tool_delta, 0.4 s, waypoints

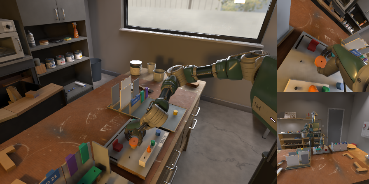R -5 591 584, 2 100 2, -77 1 64, 43, tips 15 19 124, 23 77 125, 6 77 125, -10 43 56, -22 42 51. Base. Camera 656, 1 49 87, 100 -2 0

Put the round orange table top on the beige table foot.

R500500504500500500503t500498500i500502500m500502500r500500500l501499500 B500500500
